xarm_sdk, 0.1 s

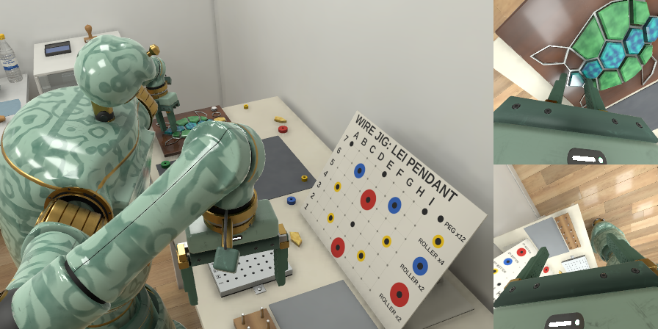R 419 -399 314, 0 1 -100, -97 -26 -1, 110. L 126 533 32, 13 -5 -99, 90 -42 14, 34. Base. Camera 473 -843 812, -6 83 -56, 100 3 -5
right.set_servo_cartesian([418.6, -399.3, 314.0, -179.7, 0.3, -75.0])
right.set_gripper_position(850)
left.set_servo_cartesian([125.9, 533.2, 32.1, 171.9, -0.5, 64.9])
left.set_gripper_position(264)
base.move(0.0, 0.0, 0.0)

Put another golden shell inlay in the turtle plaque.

right.set_servo_cartesian([418.7, -399.4, 314.0, -179.7, 0.3, -75.0])
left.set_servo_cartesian([126.9, 532.9, 32.7, 172.1, -0.7, 64.9])
left.set_gripper_position(333)
base.move(0.0, -0.1, 0.0)
